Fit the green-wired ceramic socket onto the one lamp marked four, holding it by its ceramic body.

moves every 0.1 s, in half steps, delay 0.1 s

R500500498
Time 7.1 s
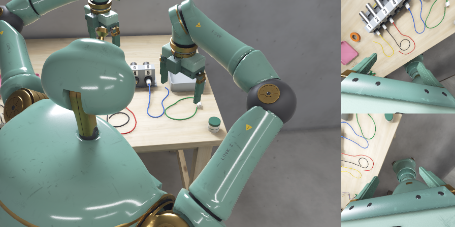C544 R513648426501600500574499432110e552602366 L451651488500600500574500433110e387622466

R506496492 L504502499500504500500
R516494482 L512508499501512498493
R534488463 L524518498501524498500
R554482443 L539532501503538495487
R569478429 L554542501503552495500
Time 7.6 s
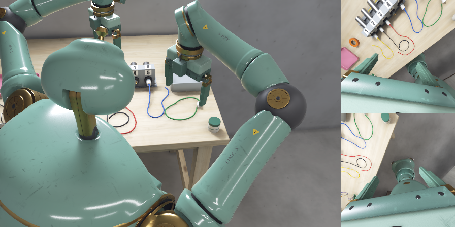C544 R522645417501600500574500432110e558601359 L457657488502600501558500419097e389624468

R575478422 L564550501504562493493
R575478420 L568554502504566491500
R575476420 L568554502504566491494
R575476420 L568554502504566491500
R577476419 L570554499504568491493
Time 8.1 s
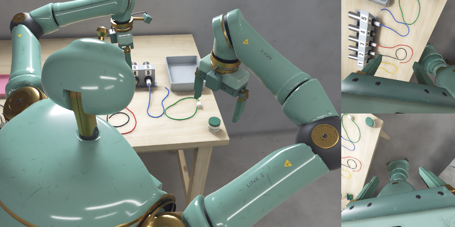C544 R541640396500600501574500432110e570600335 L475671489509600500503500400077e400631474

R575478422 L570554499504568491500
R571478423 L570556499504568491493
R558482436 L568556502502566491500
R542486454 L570556499500568490494
R523492476 L570554499498568490500
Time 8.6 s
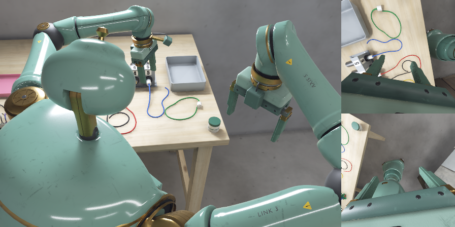C544 R555636381500600500574500432110e573601315 L491684488513599495450502413064e414642477

R510496491 L568556500498568490493
L568556500496568493500
L565556498496566493494
L565554498496566493500
L565556498498566492495
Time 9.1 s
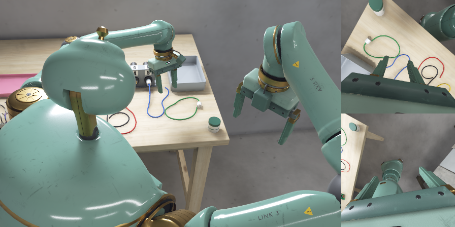C544 R556635380501600500574499432110e573601314 L510700488511597480407503463046e434653476

L562552499498562492500
L556546501496556493500
L541534500499544494500
L529524499501530496500
L514512499501516498500
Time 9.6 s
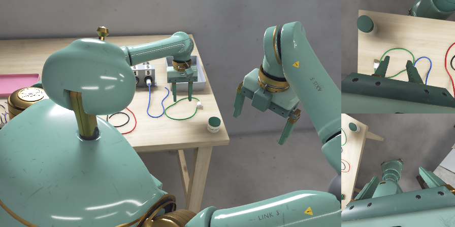C544 R556635380501600499574499432110e573601314 L521709488506596474400507501046e453659468

L506504499500506500497
L500500500500500500497
L500498500
hold
hold
hold
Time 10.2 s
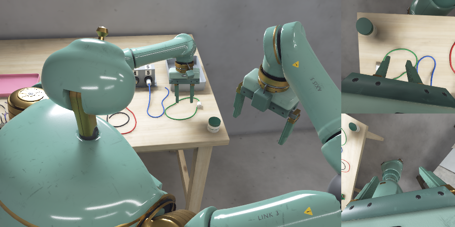C544 R556635380500600499573499432110e573601314 L522710488506596474400507503043e455659468

hold
R498498499
L498498499
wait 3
R500500498 L500498500
R500504498 L500496500
R500508500e504514501 Le496502507
R500514500e504518501
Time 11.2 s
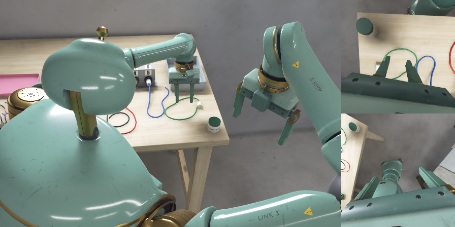C544 R556636380501600499574499432110e573602314 L522709488506596474400507503043e455659468

R500518500e507524502 Le493512512
R500520500e507524502 L500494500e493512512
R498526499e509530504 Le493516514
R500528500e509534504 Le494518516
R500532500e510538506 Le494518518
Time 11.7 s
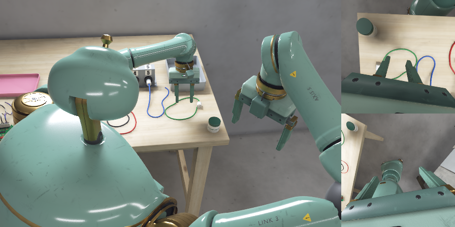C544 R556642380501600500573499432110e575609315 L522709488506596474400507503043e453663472

R500536500e512540505 L498498500e494520518
R498538499e512544505 Le495520520
R500540498e512546507 Le495522520
R500542500e514548507 L500498498e497522519
R500544500e514548507 Le497520519
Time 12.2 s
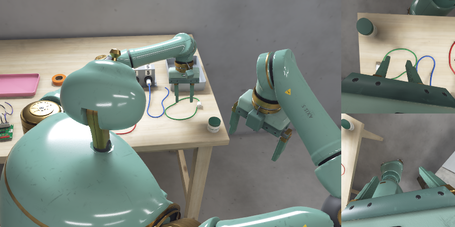C544 R556653380501600500573499432110e578621316 L522709488506596474400507503043e451668477

R498546499e515550509 Le499520519
R498544499e515550509 Le499520519
R500544500e515550509 Le499520519
R500546498e516552508 Le500520518
R498546499e517552510 Le502518516
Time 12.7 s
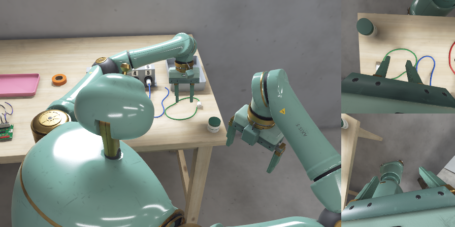C544 R556666380501600500573499432110e583635318 L522709488506596474400507503043e451674482

R498542499e515548509 Le502516516
R498540499e515548509 Le502518516
R500540498499500502500e515548511 Le502518516
R500538498e515546511 Le503516514
R498534499e513542509 Le503514514
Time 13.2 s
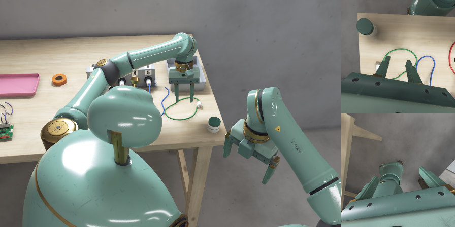C544 R556676380500600499573499432110e587647321 L522709488506596474400507503043e451678486

R498530499e511540510 L498500499e503514514
R498528499e511536510 Le503514512
R500524498e510532508 Le504512509
R498518499e508524506 Le503508505
R498516499e508522506 L500500498e503506505
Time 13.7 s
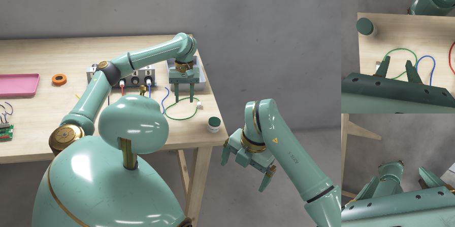C544 R556684380500600499573500432110e589656323 L522709488506596474400507503043e452682489

R498512499e505516505 L500502500e503504503
R500506498502500500500e505512503 Le503504503
hold
hold
R498500499
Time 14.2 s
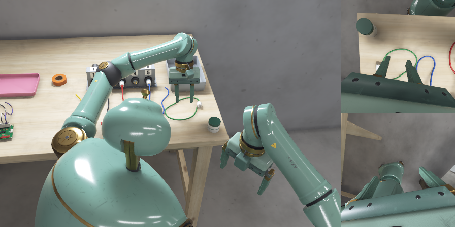C544 R556685380500600500573500432110e590658324 L522709488506596474400507503043e452682489

hold
hold
L503500503
L509502510500500502497
L519504520
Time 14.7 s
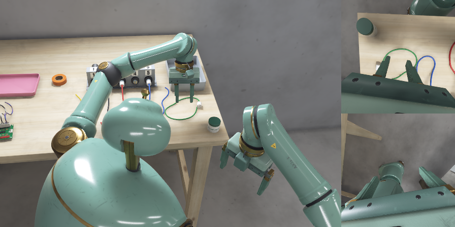C544 R556685380500600500573500432110e590658324 L522709488506596474400507503042e453682489

L530504530500500500497
L538506538
L541506541
R500500498 L541506539502500500500
L535504534502500500497
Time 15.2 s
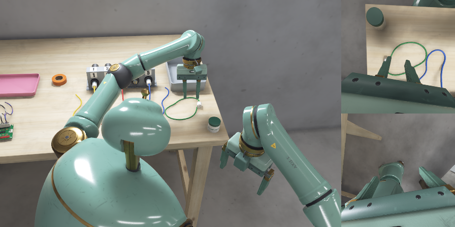C544 R556685380500600500573500432110e590658324 L531711497505596473400507503037e467682484

L527504524
L516502515
hold
L501498504
hold
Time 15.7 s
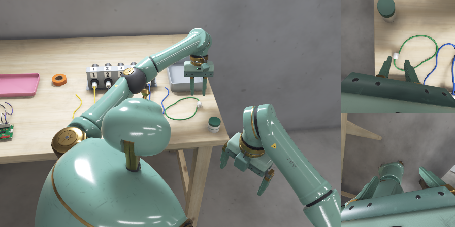C544 R556685380500600500573500432110e590658323 L536711502506596474400507503034e475681479

hold
hold
L501508498500502500497
L503518497
L507532496500502500496
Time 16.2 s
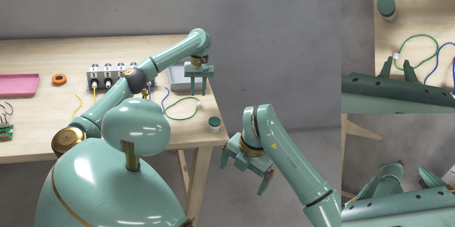C544 R556685380500600500573500432110e590658323 L537713502505596474400507504031e475682479

L507542494
L506540492
L502534491
L500524494
L499514496
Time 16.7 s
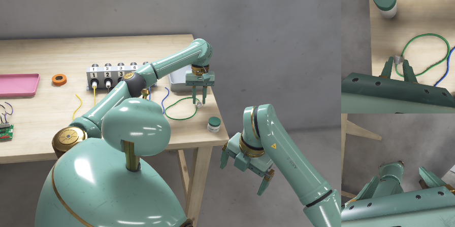C544 R556685380500600500573500432110e590658323 L538723500505596474400506505027e474688481

L499506496
hold
hold
hold
L500498500500500500473
hold
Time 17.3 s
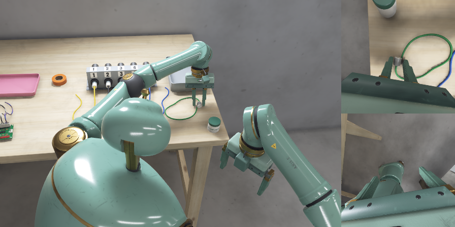C544 R556685380500600500573500432110e590658323 L538724500505596474400506505021e473689481

hold
hold
L500496498
L500490498
L498478499
L496464499
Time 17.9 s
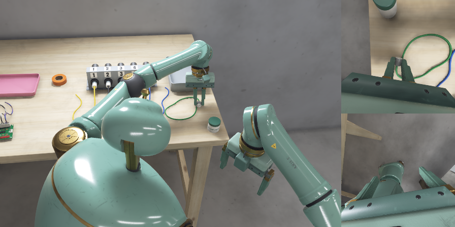C544 R556685380500600500573500432110e590658323 L538721500505596474400507505018e474688481

L492454500
L488444501
L486448501
L488460501
L492478500
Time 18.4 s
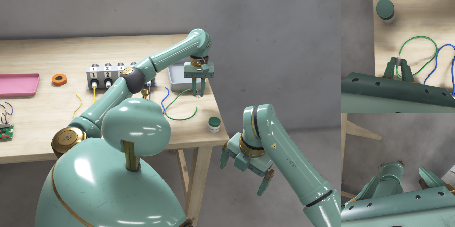C544 R556685380500600500573500432110e590658323 L535709500505596474400507505018e473680480

hold
hold
L500498498
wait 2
L494498500500494500500
L488498501500484500500
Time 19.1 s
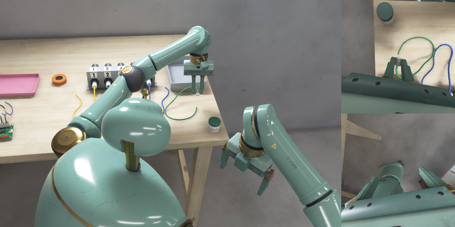C544 R556685380500600500573500432110e590658323 L535709500505596474400507503018e473680480

L480498503502468500500
L472498505502456500500
L464498505501446498500
L458496506500436498500
L455496509500432498500
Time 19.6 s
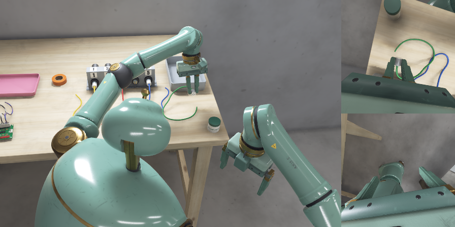C544 R556685380500600500573500432110e590658323 L528709502516597480408508462018e455681488

L455496509500434500500
L455498509502434500500
L457498509502434500500
L455498509502432500500
L453498510500432500500
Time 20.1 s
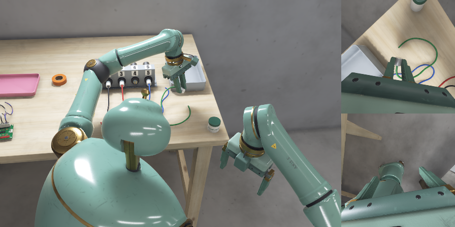C544 R556685380500600500573500432110e590658323 L517709504525597494441510420018e436681491

L453498510500434500500
L453498510502434500500
L452500508502434500500
L452502508500434500500e456482490
L451504508500432502500
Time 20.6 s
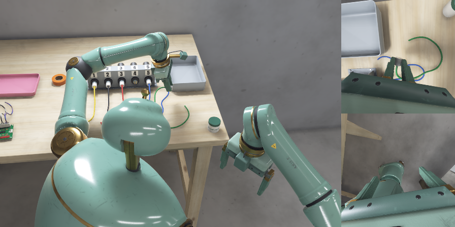C544 R556685380500600500573500432110e590658323 L505709507525596511498512401018e422678490

L451506508501432504500
L451506508501432504500
L449506509500432502500
L448506507500432502500
L448508507501432504500
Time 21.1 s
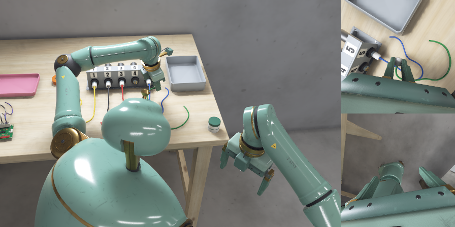C544 R556685380500600500573500432110e590658323 L492711510512596524556513418018e415674487

L448508507501432504500
L448506505500432502500
L450506504500432502500
L452508506501432504500
L458512506501434504500e499490496
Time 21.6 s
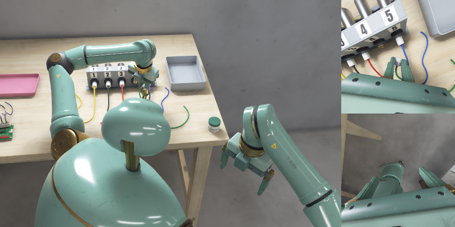C544 R556685380500600500573500432110e590658323 L479713512494596527593515466018e411670485

L466512511500438502500e502498500
L477514514500446502500
L486512518500458502500
L492506516500476502500e512504505
L495502514500488500500e506512507
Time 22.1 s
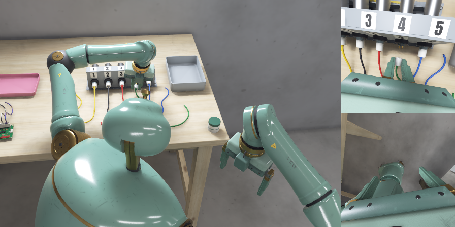C544 R556685380500600500573500432110e590658324 L472716515481596522598517512018e413670485

L497502511
R500500500 L498500509
hold
L500498500
hold
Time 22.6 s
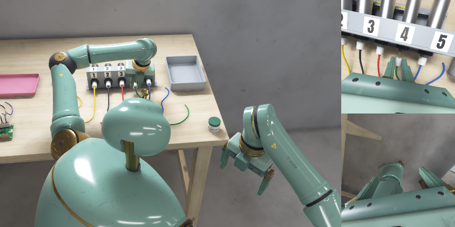C544 R556685380500600500573500432110e590658323 L472717518480596521597517515018e414671486

hold
L500500500500500502500
L500500502501500504500
L501500506
L502500508501498504500
hold
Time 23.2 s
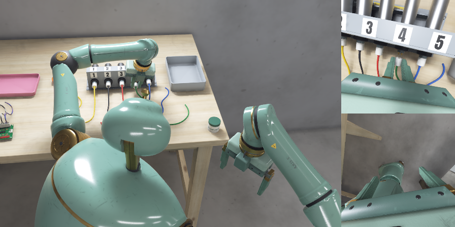C544 R556685380500600500573500432110e590658323 L472717519477595521597520516018e416670486

L499498502
L499498502
hold
hold
hold
hold
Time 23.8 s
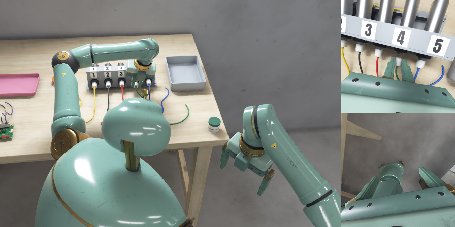C544 R556685380500600500573500432110e590658323 L472717519477595522597520516018e416670486

hold
L498498500500500498500
L497498503
L498500507
L498500509
L497498513
L498498517
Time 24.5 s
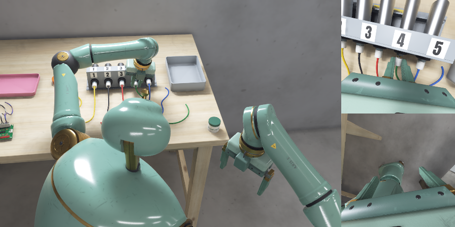C544 R556685380500600500573500432110e590658323 L472717521478595521597519516018e416671487

L497498521
L497498521
L497500521
hold
L498498517
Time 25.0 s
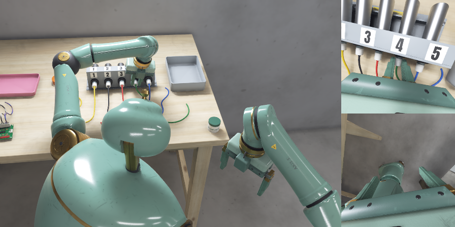C544 R556685379500600501573500432110e590658323 L472717522478596519597520515018e417671487

L499498511
R499500502 L499498504
L500498498
L501498496
hold
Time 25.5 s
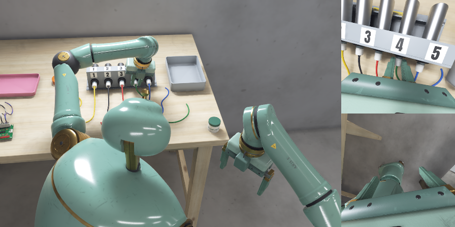C544 R556685380500600500573500432110e590658324 L472717522477595521597520516018e416671487

R500498498
hold
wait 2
L500498498
L500498500500500498512
L499498502
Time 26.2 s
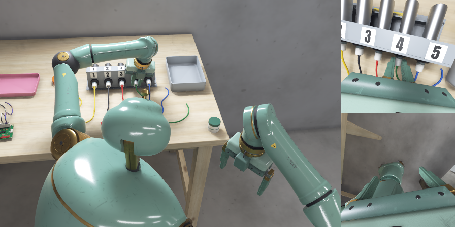C544 R556685380500600500573500432110e590658323 L472717522478595521597519516024e416671487

hold
L500500500
L500498498
R500500498 L501494498
L501486498
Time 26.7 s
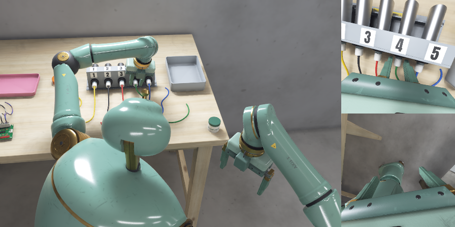C544 R556685380500600500573500432110e590658324 L472717522478595521597519516030e416671487

L503474495
L506462492500500502510
L507450486
L505442478500500500525
L502434468
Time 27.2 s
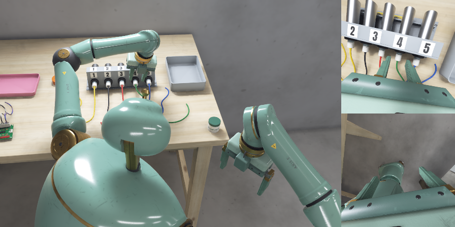C544 R556685380500600500573500432110e590658323 L473705519478595521597519516058e418665484

L501430463500500500514
L501434461
L500444465500500500506
L500458473
L500472484
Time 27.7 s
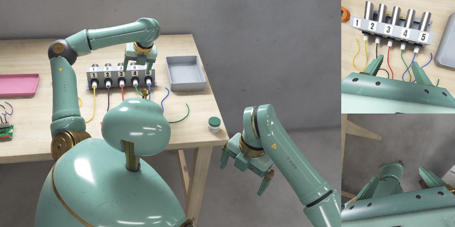C544 R556685380500600500573500432110e590658323 L474691511478595522597518515078e418654479

hold
L500496498
hold
hold
hold
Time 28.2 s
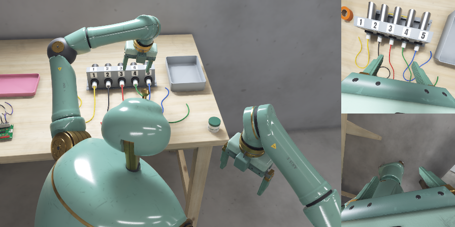C544 R556685380500600500573500432110e590658323 L474690510478595522597519516078e418653478

hold
hold
hold
hold
hold
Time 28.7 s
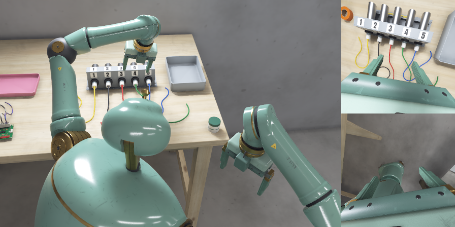C544 R556685380500600500573500432110e590658323 L474690510478595522597519516078e418653478

done
